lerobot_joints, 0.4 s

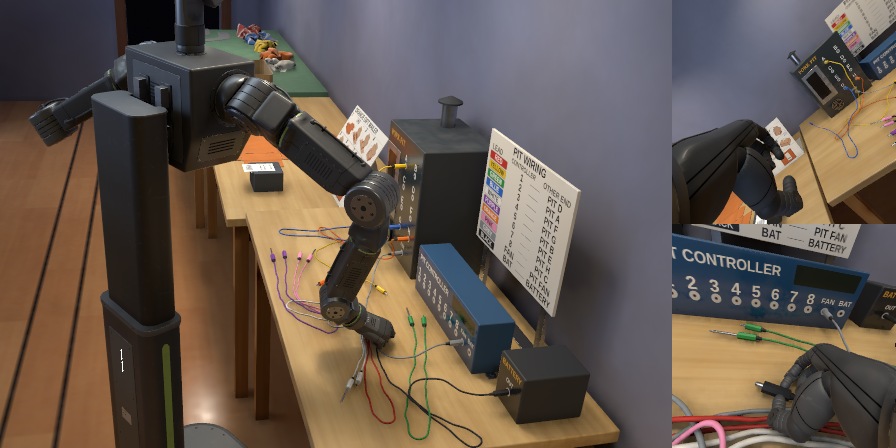R joints 42 58 -131 89 -33 -60 -159, 310 -394 -1, 41 29 -86, 57 -82 0, 3, tips 15 26 91, 16 47 92, 5 36 55, -8 34 50, -18 33 46. L joints -50 34 59 132 95 -60 -39, 300 400 345, 31 -14 -94, -85 40 -34, 13, tips 14 -21 90, 14 -57 92, 5 -36 62, -8 -34 55, -18 -33 50. Torso joints 933. Base. Camera -831 -1379 994, 64 65 -42, 73 -68 5
{"right_j1.pos": 41.7, "right_j2.pos": 58.1, "right_j3.pos": -130.5, "right_j4.pos": 88.9, "right_j5.pos": -33.3, "right_j6.pos": -59.9, "right_j7.pos": -159.3, "right_grip.pos": 4, "right_thumb_x.pos": 15.4, "right_thumb_y.pos": 26.1, "right_thumb_z.pos": 90.7, "right_index_x.pos": 15.5, "right_index_y.pos": 47.1, "right_index_z.pos": 91.9, "right_middle_x.pos": 5.5, "right_middle_y.pos": 36.4, "right_middle_z.pos": 54.8, "right_ring_x.pos": -7.9, "right_ring_y.pos": 33.9, "right_ring_z.pos": 49.9, "right_little_x.pos": -17.7, "right_little_y.pos": 33.0, "right_little_z.pos": 45.9, "left_j1.pos": -50.3, "left_j2.pos": 33.7, "left_j3.pos": 59.3, "left_j4.pos": 131.9, "left_j5.pos": 94.9, "left_j6.pos": -60.0, "left_j7.pos": -38.9, "left_grip.pos": 16, "left_thumb_x.pos": 14.1, "left_thumb_y.pos": -21.3, "left_thumb_z.pos": 90.3, "left_index_x.pos": 14.1, "left_index_y.pos": -57.4, "left_index_z.pos": 91.8, "left_middle_x.pos": 5.2, "left_middle_y.pos": -36.3, "left_middle_z.pos": 62.4, "left_ring_x.pos": -8.2, "left_ring_y.pos": -34.0, "left_ring_z.pos": 55.4, "left_little_x.pos": -17.7, "left_little_y.pos": -32.8, "left_little_z.pos": 49.8, "t1.pos": 933.1, "forward.pos": 0.0, "left.pos": 0.0, "turn_left.pos": 0.0}

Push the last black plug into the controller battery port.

{"right_j1.pos": 42.4, "right_j2.pos": 59.1, "right_j3.pos": -130.6, "right_j4.pos": 90.5, "right_j5.pos": -33.3, "right_j6.pos": -60.1, "right_j7.pos": -160.1, "right_grip.pos": 0, "right_thumb_x.pos": 16.4, "right_thumb_y.pos": 44.3, "right_thumb_z.pos": 80.6, "right_index_x.pos": 18.5, "right_index_y.pos": 30.6, "right_index_z.pos": 80.7, "right_middle_x.pos": 5.5, "right_middle_y.pos": 37.4, "right_middle_z.pos": 53.8, "right_ring_x.pos": -8.9, "right_ring_y.pos": 34.9, "right_ring_z.pos": 47.9, "right_little_x.pos": -17.7, "right_little_y.pos": 34.0, "right_little_z.pos": 43.9, "left_j1.pos": -50.3, "left_j2.pos": 33.7, "left_j3.pos": 59.3, "left_j4.pos": 131.9, "left_j5.pos": 95.0, "left_j6.pos": -60.0, "left_j7.pos": -39.0, "left_grip.pos": 16, "left_thumb_x.pos": 14.2, "left_thumb_y.pos": -21.6, "left_thumb_z.pos": 90.3, "left_index_x.pos": 13.8, "left_index_y.pos": -57.3, "left_index_z.pos": 91.7, "left_middle_x.pos": 5.2, "left_middle_y.pos": -36.2, "left_middle_z.pos": 62.0, "left_ring_x.pos": -8.2, "left_ring_y.pos": -34.1, "left_ring_z.pos": 55.4, "left_little_x.pos": -17.5, "left_little_y.pos": -32.7, "left_little_z.pos": 49.8, "t1.pos": 933.0, "forward.pos": -0.2, "left.pos": -0.1, "turn_left.pos": 0.0}
